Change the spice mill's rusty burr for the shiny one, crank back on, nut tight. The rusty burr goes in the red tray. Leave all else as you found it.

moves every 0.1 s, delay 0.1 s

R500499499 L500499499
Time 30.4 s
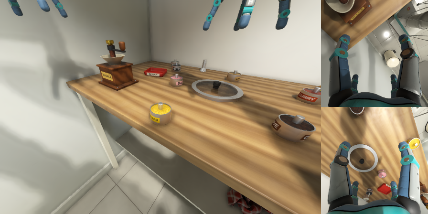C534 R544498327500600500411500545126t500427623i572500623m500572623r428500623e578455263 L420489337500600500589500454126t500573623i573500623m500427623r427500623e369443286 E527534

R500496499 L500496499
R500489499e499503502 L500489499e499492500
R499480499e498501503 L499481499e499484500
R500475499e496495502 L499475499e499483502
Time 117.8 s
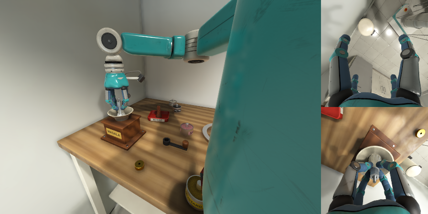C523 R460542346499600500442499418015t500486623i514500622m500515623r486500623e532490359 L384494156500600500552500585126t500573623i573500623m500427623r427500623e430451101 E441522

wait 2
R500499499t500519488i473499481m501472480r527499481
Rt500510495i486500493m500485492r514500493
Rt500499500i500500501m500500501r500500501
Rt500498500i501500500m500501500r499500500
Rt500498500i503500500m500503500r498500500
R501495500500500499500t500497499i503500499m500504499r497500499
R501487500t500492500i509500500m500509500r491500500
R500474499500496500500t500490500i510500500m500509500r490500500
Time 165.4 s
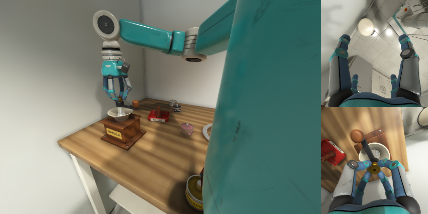C523 R460533346500600500403500525023t500482622i518500623m500518623r482500623e531489359 L384494156500600500552500585126t500573623i573500623m500427623r427500623e430451101 E441522

R501498500500556500500
R501498500500556501500
R501498500500556501500m501482491
R501498500500556500500t500509496i488500494m501488494r514500493
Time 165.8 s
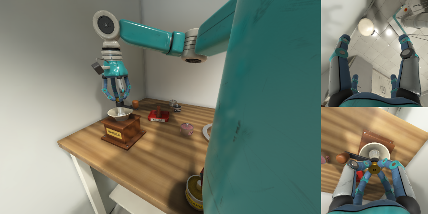C523 R460533346500600500454500589022t500482623i518500622m500518622r482500623e531490359 L384494156500600500552500585126t500573623i573500623m500427623r427500623e430451101 E441522

R501498500500556500500t500510496i487500494m501487494r515500493
R501499499500556501500t500509496i488501494m501488494r514501493
R501499499500556501500m501488495
R501499499500556500500m501488494e500501500
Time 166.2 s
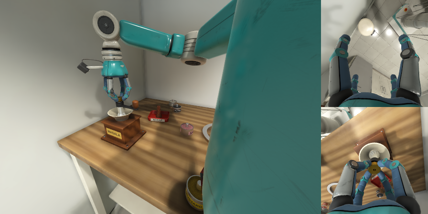C523 R460533346500600500533500594023t500482623i518500623m500518623r482500623e531492358 L384494156500600500552500585126t500573623i573500623m500427623r427500623e430451101 E441522

R501499500500553500500
R501498500500533500500m501487494r514501494
R501499499500513500500m501488495
Rm501488494
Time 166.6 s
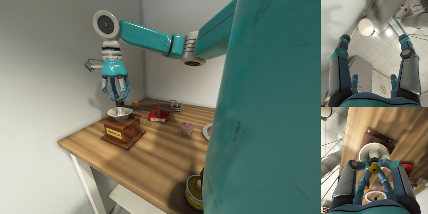C523 R460532346500600500575500566023t500482623i518500622m500518623r482500623e530492358 L384494156500600500552500585126t500573623i573500623m500427623r427500623e430451101 E441522

Rt500510495i487501494m501487494r515501493
Rt500508496i489501495m501489495r512501494
Rt500503499i496500499m500496499r504500499
Rt500499500i501500500m500501500r499500500
Rt500498500i502500500m500502500r498500500
R501499500500496500500t500497500i503500500m500503500r497500500
R501499500500478500500t500497500r497500500
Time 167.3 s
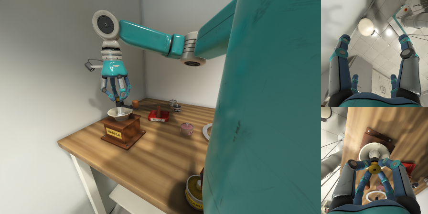C523 R460533346500600500571500571028t500479623i521500623m500521623r479500623e530492358 L384494156500600500552500585126t500573623i573500623m500427623r427500623e430451101 E441522

R500498500500458500500
R500498500500448500500m500502500r498500500
R500499500500446500500t500499500i501500500
R500499499500446500500i501500500r499500500
